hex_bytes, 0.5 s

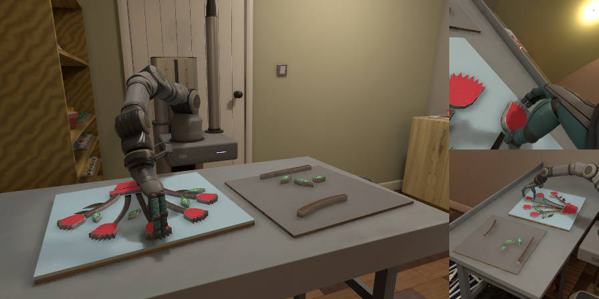R -149 286 539, 0 100 0, 46 0 -89, 58, tips 12 4 105, 18 75 105, 3 75 105. Base. Camera 329, 0 24 97, 100 2 0

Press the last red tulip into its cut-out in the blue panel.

81069E81A7F4819803490800800800800800800800800800800800800
